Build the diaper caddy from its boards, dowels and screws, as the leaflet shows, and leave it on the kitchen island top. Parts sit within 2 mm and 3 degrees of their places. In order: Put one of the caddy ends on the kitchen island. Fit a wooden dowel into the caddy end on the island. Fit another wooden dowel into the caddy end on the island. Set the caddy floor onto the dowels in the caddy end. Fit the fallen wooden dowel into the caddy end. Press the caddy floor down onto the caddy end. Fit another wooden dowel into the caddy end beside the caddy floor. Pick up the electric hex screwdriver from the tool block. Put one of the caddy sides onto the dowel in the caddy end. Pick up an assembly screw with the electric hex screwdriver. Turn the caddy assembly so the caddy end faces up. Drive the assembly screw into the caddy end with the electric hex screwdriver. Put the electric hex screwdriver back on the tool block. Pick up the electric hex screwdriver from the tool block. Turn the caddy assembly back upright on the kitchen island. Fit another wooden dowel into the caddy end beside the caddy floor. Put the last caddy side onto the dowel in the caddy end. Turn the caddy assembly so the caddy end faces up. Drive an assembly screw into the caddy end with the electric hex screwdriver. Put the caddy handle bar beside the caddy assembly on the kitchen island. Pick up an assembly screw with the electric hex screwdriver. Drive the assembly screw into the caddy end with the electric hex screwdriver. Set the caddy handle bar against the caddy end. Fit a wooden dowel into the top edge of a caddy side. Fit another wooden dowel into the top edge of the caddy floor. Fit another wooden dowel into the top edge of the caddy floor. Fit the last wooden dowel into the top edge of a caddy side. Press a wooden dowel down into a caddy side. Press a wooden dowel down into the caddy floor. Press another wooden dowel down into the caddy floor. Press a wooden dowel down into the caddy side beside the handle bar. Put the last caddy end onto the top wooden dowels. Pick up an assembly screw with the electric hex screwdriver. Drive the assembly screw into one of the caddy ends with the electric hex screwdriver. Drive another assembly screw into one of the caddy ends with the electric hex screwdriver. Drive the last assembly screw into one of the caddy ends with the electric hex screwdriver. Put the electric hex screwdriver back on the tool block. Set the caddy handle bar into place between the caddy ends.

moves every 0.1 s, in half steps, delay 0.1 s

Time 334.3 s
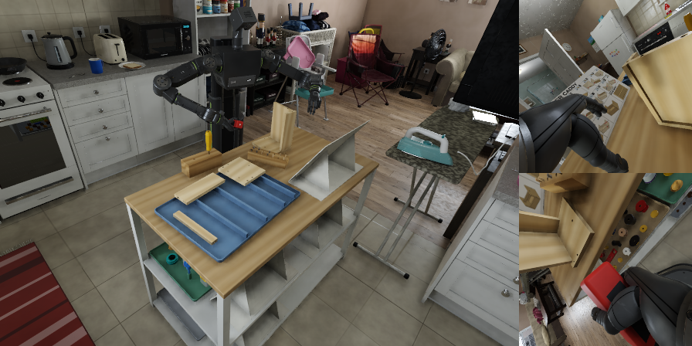C536 R489698654581492559531590469006t518524601i514549600m504538596r488542598l474553592e380648646 L586666640489596476493524597066t512498604i519421605m505418605r492466555l482468550e594655744

L424408438539482503500t500487500i501511500m500513500e496394368
L423408432527470507500t500494500i500511500m500512500e489380386
L420426425511460512500t500495500i500505500m500510500e479394403
L419444417499456519500i500505500m500505500e470410413
L412470412493456524500t501496500i500502500m500501500e464428422
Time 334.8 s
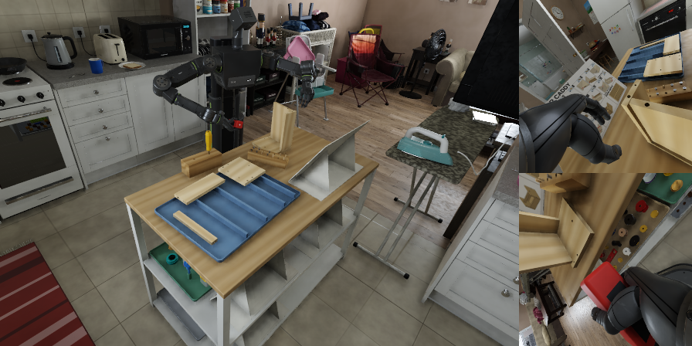C536 R489698654581492559531590469006t518524601i514549600m504538596r488542598l474553592e380648646 L569650625484598492472504596040t512486604i520434605m505435605r492466555l482468550e591633719

L412490410492458526500t502481496i499511498m500507498r500500498l500499498e453450421
L410518416497458518500t500497500i500503500m500502500r501500500l500499500e441454413
L419534424507460507500t501484496i499509498m500510498r500500499l500499499e429450412
L448530449516464491500t499510502i500496501m500497501r500500501l500500501e430442425
L479516474518470481500m500497501e438438445
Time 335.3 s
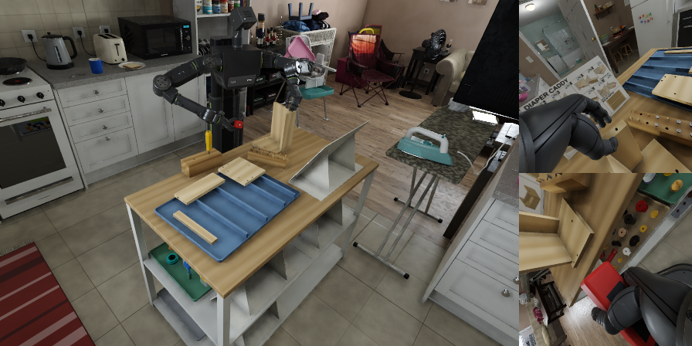C536 R489698653581492559531590469006t518524601i514549600m504538596r488542598l474553592e380648646 L551652607478597488445498583019t513473602i519442604m505442604r492466555l482467549e578621702

L501496491513476477500e453444465
L510484500507480483500e468456480
L509484501502488490500e481474489
hold
hold
